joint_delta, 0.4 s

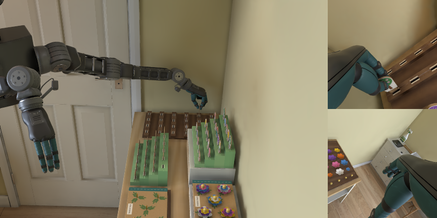R joints 99 6 -76 74 -120 91 -116, 611 69 463, 0 0 -100, 100 0 0, 96, tips 15 -12 123, 21 106 124, 4 106 125, -13 107 122. L joints -37 49 64 44 71 -37 -27, 70 957 80, 2 14 -99, -52 -84 -13, 0, tips 14 -39 124, 24 -52 126, 6 -54 125, -10 -40 61. Torso joints 507. Base. Camera 1518 -62 1151, -74 41 -53, 48 88 1

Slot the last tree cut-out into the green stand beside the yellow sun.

R501500500499500500499500 L385401555803357423748501t501489497i498507498m500503498r500499497 B500500500
